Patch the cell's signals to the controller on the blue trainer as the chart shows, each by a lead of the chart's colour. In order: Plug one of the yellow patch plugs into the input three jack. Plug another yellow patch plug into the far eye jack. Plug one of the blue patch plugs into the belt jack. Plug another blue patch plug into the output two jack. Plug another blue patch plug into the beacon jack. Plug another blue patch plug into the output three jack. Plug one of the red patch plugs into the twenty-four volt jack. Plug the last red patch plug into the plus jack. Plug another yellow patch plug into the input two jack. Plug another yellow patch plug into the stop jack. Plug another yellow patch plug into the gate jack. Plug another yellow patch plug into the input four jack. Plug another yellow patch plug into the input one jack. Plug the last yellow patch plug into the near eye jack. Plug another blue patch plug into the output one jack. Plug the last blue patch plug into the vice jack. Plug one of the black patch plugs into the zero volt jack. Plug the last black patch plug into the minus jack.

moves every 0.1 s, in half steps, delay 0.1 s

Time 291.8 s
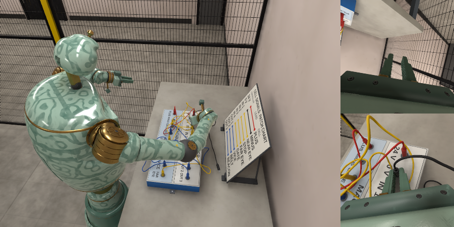C541 R527736506474570566593500537011e509685406 L433706567582541540456499590022e324693516

R500502497500500500500
R500498497
R500496497500500500500
hold
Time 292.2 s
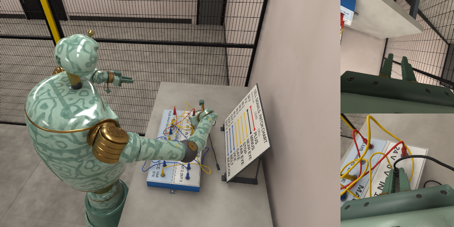C541 R527736506474570566593500537011e510685405 L433706568582541540456499590022e324693516

hold
R500498497
R500500497501500502510
hold
R499500498500500500500
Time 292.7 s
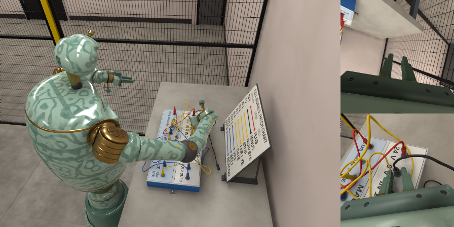C541 R527736506473569567593500537021e509685405 L433706568582541540456499590022e324693516

hold
R500496497
R508478481
R513456464
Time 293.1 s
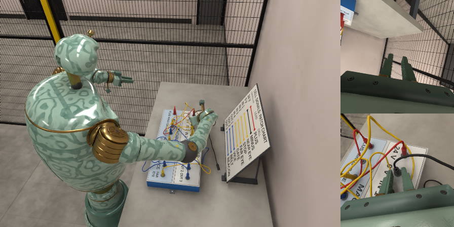C541 R527736505473570567593500537021e510685405 L433706568582541540456499590022e324693516

R513432459
R511416463
R510406471
R510406477
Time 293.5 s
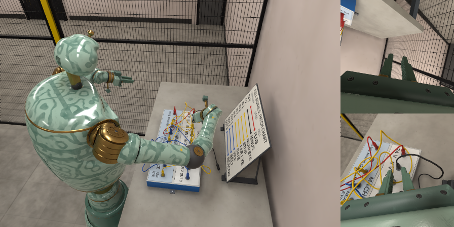C541 R530721497474570567593500536021e515680395 L433706567582541540456499590022e324693516

R506418482
R503436490
R501464494
hold
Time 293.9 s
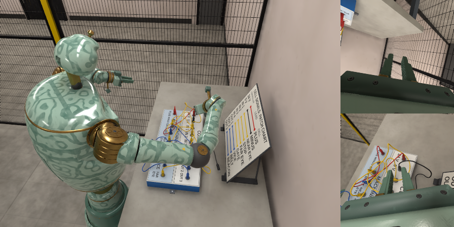C541 R531705494474570567593500537021e519671390 L433706567582541540456499590022e324693516

hold
hold
B502502501
B507506502
R500500503 B514513504
